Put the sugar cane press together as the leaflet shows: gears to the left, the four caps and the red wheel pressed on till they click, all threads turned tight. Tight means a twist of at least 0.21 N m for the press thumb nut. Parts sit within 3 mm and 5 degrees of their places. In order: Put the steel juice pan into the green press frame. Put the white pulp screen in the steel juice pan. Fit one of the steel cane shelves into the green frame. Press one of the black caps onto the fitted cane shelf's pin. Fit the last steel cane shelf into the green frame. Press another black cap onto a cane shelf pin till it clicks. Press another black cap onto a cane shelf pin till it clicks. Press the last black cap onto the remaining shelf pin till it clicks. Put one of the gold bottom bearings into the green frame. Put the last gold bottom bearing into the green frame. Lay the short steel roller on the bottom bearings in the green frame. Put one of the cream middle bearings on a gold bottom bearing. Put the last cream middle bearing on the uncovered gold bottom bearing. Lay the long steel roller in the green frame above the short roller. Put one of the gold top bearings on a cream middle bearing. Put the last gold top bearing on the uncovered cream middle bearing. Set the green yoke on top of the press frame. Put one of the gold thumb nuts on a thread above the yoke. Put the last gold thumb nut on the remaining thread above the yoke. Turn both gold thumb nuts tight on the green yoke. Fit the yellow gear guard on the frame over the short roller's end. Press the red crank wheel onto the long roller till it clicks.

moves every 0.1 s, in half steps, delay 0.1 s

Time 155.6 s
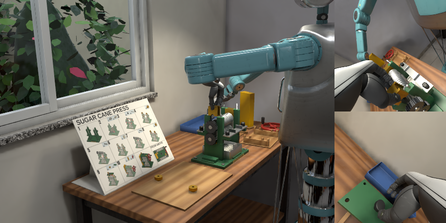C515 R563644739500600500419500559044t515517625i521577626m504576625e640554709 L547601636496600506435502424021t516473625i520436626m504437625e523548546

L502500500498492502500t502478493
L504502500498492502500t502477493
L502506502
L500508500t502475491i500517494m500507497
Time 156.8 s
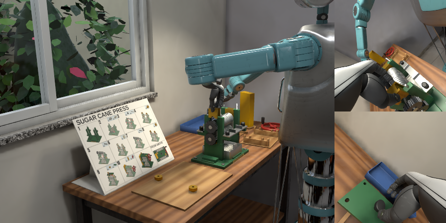C515 R563646739500600500419500559044t515517625i521577626m504576625e639555708 L547604636495600505438501421021t515472625i521436626m505436626e524549546

R500542500i500495500 L500534500t502481495i499513496m500506498
R502524500500502500500t500505500i500495500m500495500e497528488 L502524500t501493499i500504499m500502500e502504504
Rt500505500i500494500m500495500e502516496 L502514500t500501500i500499500m500499500
R502502502t500505500i500494500m500495500 L500504500t500501500m500499500
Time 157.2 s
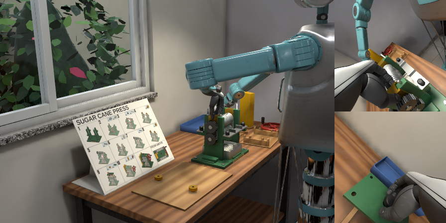C515 R563655739500600500420500559033t516523625i521571626m504571625e637563704 L547612636495600505438501422022t515473625i521436626m505436626e524552546

Rt499505500i500494500m500495500 Lt500501500i500498500m500498500
Rt499506500i500494500m500495500 Lt500501500i500497500m500497500
Rt500506500i500494500m500495500 Lt500504500i500494500m500494500
Rt500501499i500499499m500495500 Lt500504499
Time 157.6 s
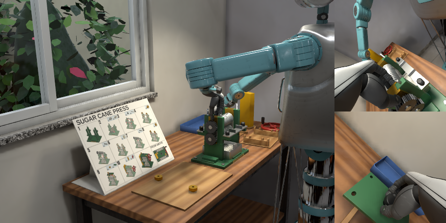C515 R563655739500600500420500560021t515528625i521564626m504565625e637564704 L547612636495600505438501421027t515476625i522434626m505434626e524552546

R500500502i500500499m500495500 Lt500502499
Rt501511497i500493498m500499499
Rt501519495i500487497m500498498 Lt500499500
Rt502525492i499484495m500496497 Lm499500499
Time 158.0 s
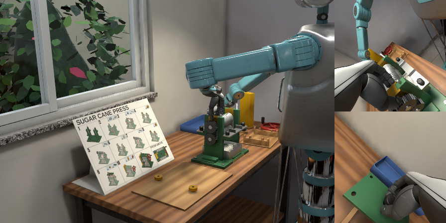C515 R563655739500600500420500560018t515529624i521563625m504561625e637564704 L547612636495600505438501421035t515479624i522429626m505429626e524552546

Rt502523493
hold
Rt503521493
R500494500m501495498 L500498500t500502500i500498500m500497501
R500470498 L500482500t500505500i500495500m500495501
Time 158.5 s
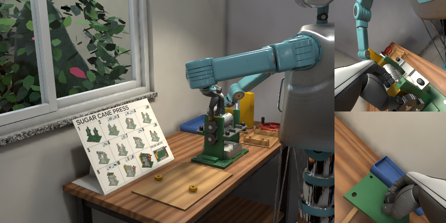C515 R563655739500600500420500560014t514532624i521562625m504561624e637564704 L547612636495600505438501421034t515478625i522429626m504429625e524552546

R499440494 L499464494500498500500m500495500
R494414477 L488458473498490500500
R492402459e529434531 L477464450498484498500
R489402441e524438524 L467482423498480496500
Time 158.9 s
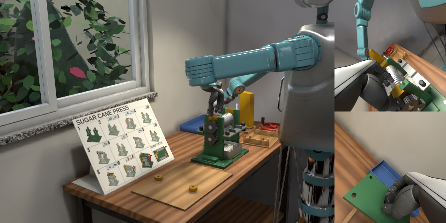C515 R563645737500600500420500560014t514532624i521562625m504561624e642556709 L546606633495600504441500419043t515482625i522424626m504424625e524549543

R490410429e517444516 L462502406498478496500
R489416421e509452509 L463528402498478498500
R489420419e502458504 L466548407498480498500
R490426415e492458499 L470562411498482498500
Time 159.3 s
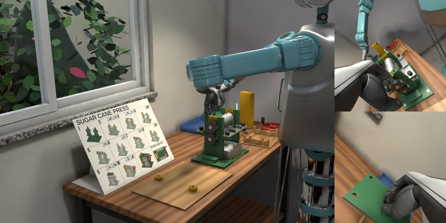C515 R561625723500600500420500560014t514532624i521562625m504561624e646544712 L538606615497600503454501411044t515483625i522424626m504424625e527547523

R488426415 L471568417498482498500
R490428411 L471572419498484498500
R492430411 L471574419498486498500
R492432409 L469572421498486498500
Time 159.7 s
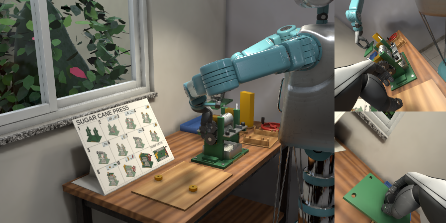C515 R559610705500600500420500560014t514532624i521562625m504561624e644536712 L532620597498600501466501406044t515483625i522424626m504424625e534549508

R492434407t504521493e464464481 L469572421498488500500
R493438403e460460476 L467570419500490500500
R495442401500498500500e454460474 L465568418500490500500
R497452397 L465562420498490500500
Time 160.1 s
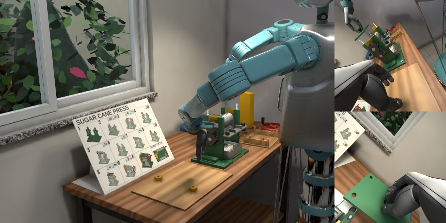C515 R557596685500600500420500560014t514532624i521562625m504561624e637529708 L525636579499600501475500403044t515483625i522424626m504424625e539550500

R500464396 L468554429498492500500
R502484396 L477538448500494500500
R501506402 L487522469
R503524422e448506459 L493510485
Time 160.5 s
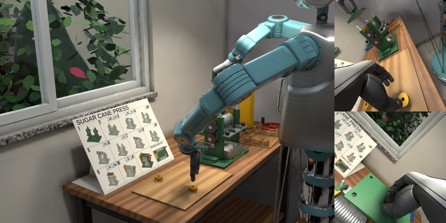C515 R557589663500600500420499559014t515532624i521562625m504561624e626524701 L519647565500600500481500402044t515483625i522424626m504424625e541553497

R503534448
R502534474
R501528492
R500514500
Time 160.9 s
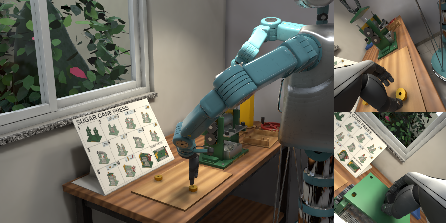C515 R557596650500600500419500559014t515532624i521562625m504561624e618527694 L518649563500600500482500402044t515483625i522424626m504424625e542553497

hold
hold
hold
R500498498496502502500
R498500496494506501500
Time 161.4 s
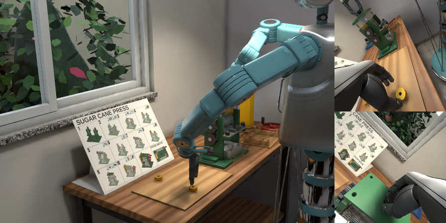C515 R557598650500600500420500559014t515532624i521562625m504561624e617529694 L518649563500600500481500402044t515483625i522424626m504424625e542553497

R498504496
R500506498
R500508500
R500508500
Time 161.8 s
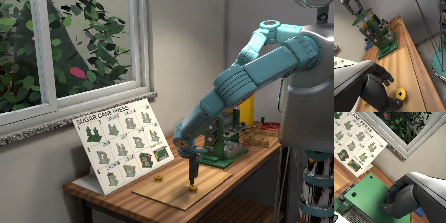C515 R557599650499600497421501562014t515532624i521562625m504561624e617530694 L518649563500600500481500402044t515483625i522424626m504424625e542553497

R500510500
R502510500
R500508500
R500506500
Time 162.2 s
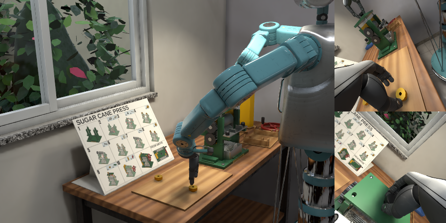C515 R557602650499600497421501561014t515532624i521562625m504561624e617532694 L518649563500600500481500402044t515483625i522424626m504424625e542553497

R500508500
R500508500
R500508500
R502508500
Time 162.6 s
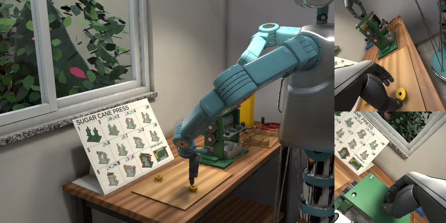C515 R557604650499600497421501561014t515532624i521562625m504561624e617533694 L518649563500600500481500402044t515483625i522424626m504424625e542553497

R502510500
R500508500
hold
hold
